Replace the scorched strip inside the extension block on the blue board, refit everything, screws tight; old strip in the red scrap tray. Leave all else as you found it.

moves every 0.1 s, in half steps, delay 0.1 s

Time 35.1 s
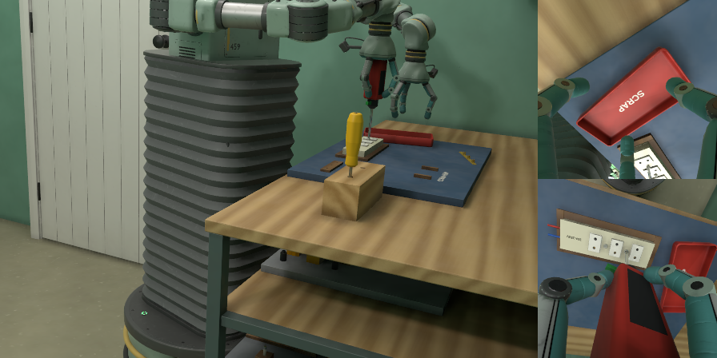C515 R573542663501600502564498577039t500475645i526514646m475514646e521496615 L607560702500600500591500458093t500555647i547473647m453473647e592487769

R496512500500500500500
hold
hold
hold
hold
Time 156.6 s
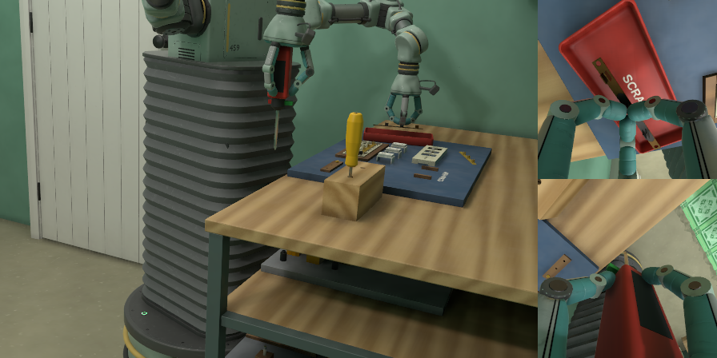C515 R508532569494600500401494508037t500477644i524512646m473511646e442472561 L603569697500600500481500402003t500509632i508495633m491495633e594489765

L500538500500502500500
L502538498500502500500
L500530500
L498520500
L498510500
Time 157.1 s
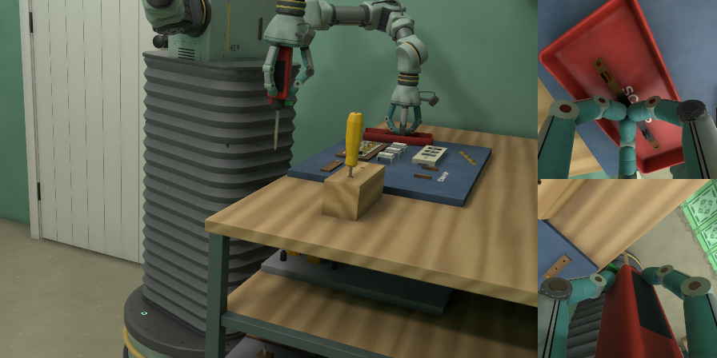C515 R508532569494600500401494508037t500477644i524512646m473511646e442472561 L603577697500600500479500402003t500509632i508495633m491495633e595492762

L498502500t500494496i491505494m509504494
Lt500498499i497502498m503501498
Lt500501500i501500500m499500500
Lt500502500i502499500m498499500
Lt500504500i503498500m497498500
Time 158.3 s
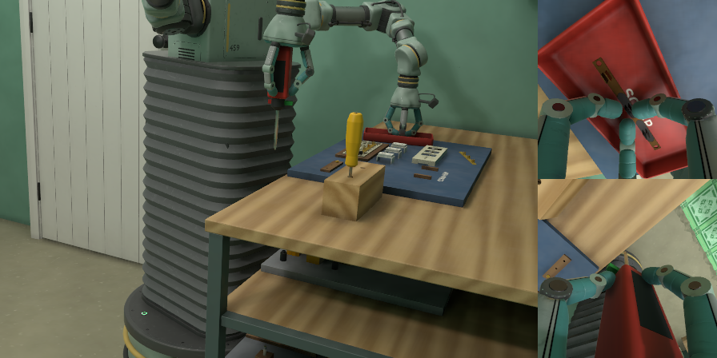C515 R508531569494600500401494508037t500477644i524512646m473511646e442472561 L603578697500600500479500402013t500514633i513492633m487493633e595493762

L498460500
L498462498500502500500i499501499
L507474487500512500500
L519488472500524500500
L537498450500542498500
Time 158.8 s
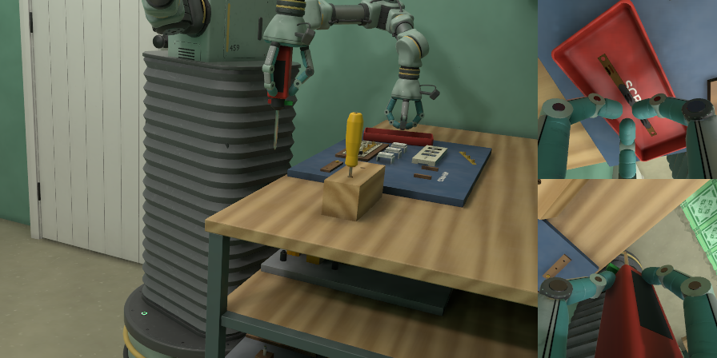C515 R508531569494600500401494508037t500477644i524512646m473511646e442472561 L603572697500600500479500402013t500514633i513493633m487493633e595490763

L551502430500558500500
L562500415500572500500
L567500407500580500500e524486383
L568500402500582498500
L570500402500584498500
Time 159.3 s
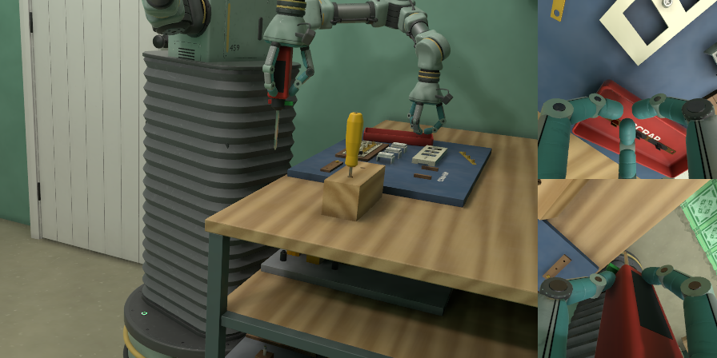C515 R508532569494600500401494508037t500477644i524512646m473511646e442472561 L614572683499600500442500419012t500514633i512493632m487493633e600488745

L570500404498584498500
L571500406498582498500
L565498411498578498500
L558498420500570498500
L544498439500554498500
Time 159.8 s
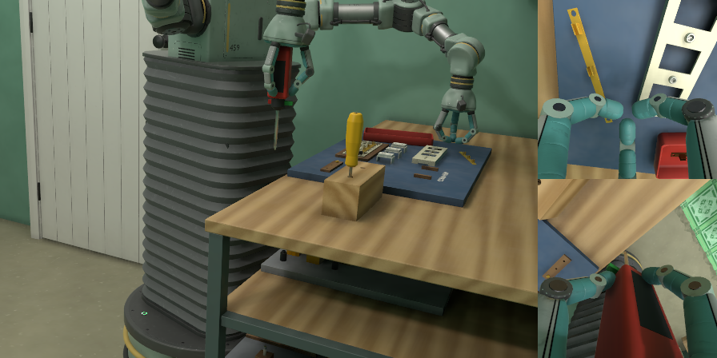C515 R508532569494600500401494508037t500477644i524512646m473511646e441472561 L632573658500600500403500476012t500514633i512493632m487493633e601490718

L530498459500538498500
L516498480
hold
L500498502498502500500
hold
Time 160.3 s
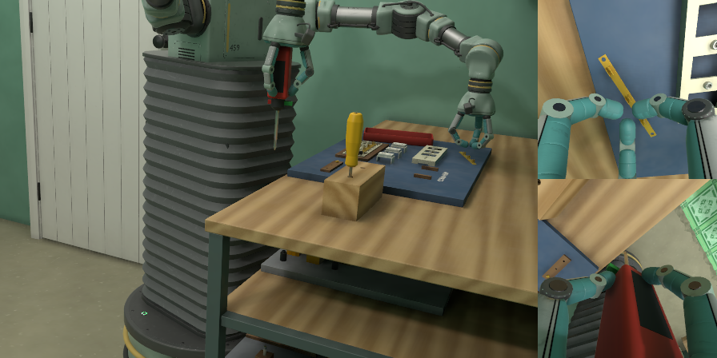C515 R508532569494600500401494508037t500477644i524512646m473511646e441472561 L639573649500600500400500504012t500514633i512493632m487493633e599493704

hold
L496504502
L496512502
L496518504
L498518504
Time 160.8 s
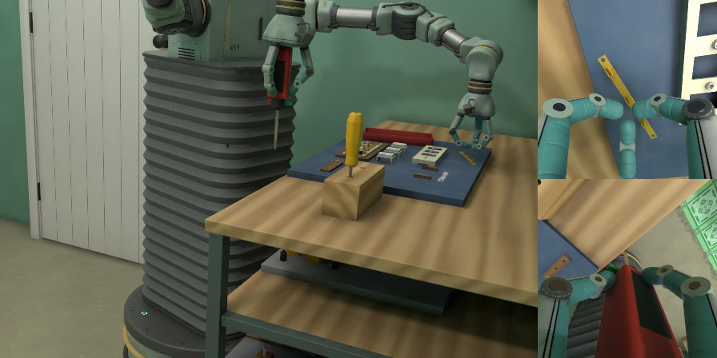C515 R508532569494600500401494508037t500477644i524512646m473511646e441472561 L639575649500600500400500504012t500514633i512493632m487493633e599494704

L498520504
L496520502
L496512502
hold
L498498502
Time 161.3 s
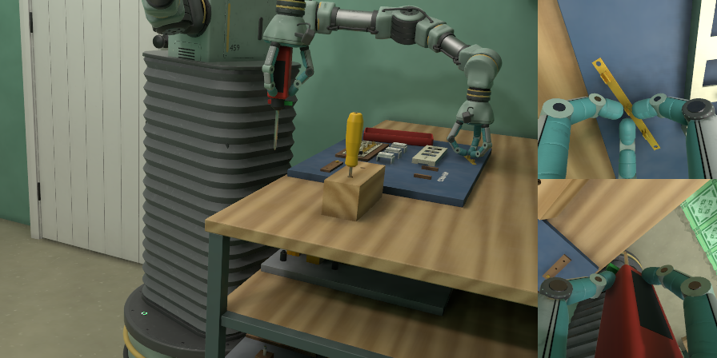C515 R508532569494600500401494508037t500477644i524512646m473511646e441472561 L639579649500600500400500504012t500514633i512493632m487493633e599497703

Lt500496500i497502500m504502500
Lt500495500i496502500m505503500
Lt500495500i496502500
Lt500495500i496502500m505503499
Lt500498500i498501500m503502499
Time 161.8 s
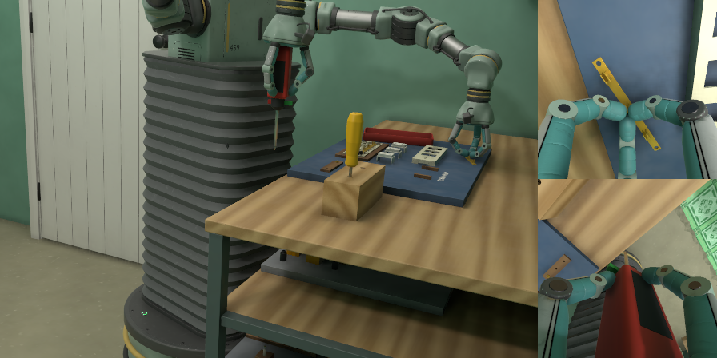C515 R508532569494600500401494508037t500477644i524512646m473511646e441472561 L639580649500600500400500504004t500510633i509495633m491495633e599497703

Lt500497497i496503496m505503496
Lt500495495i492505493m509505492
Lt500492493i489507490m512507489
Li489506491m511507490
Lt500492494
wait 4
L496498504
hold
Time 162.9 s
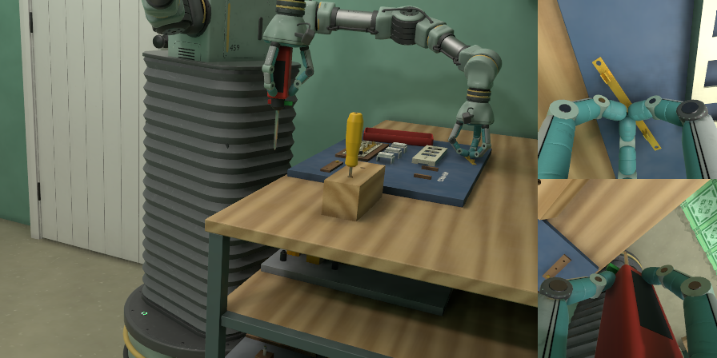C515 R508532569494600500401494508037t500477644i524512646m473511646e441472561 L639579649500600500400500504003t500510633i509495633m492495633e599497703

hold
hold
L498486504
L498474504
L498458502
L496452502
